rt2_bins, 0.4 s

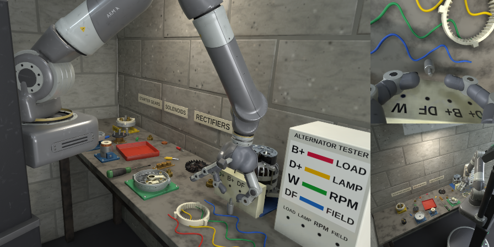R 384 -389 59, 2 9 -100, 16 98 9, 37, tips 0 -31 159, 30 125 157, 0 29 160, -30 125 157. Base. Camera -317 -646 472, 82 51 -26, 53 -84 5

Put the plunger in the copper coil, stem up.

0 128 128 113 128 128 128 221 128 128 128 128 128 128 128 124 128 128 128 128 128 128 128
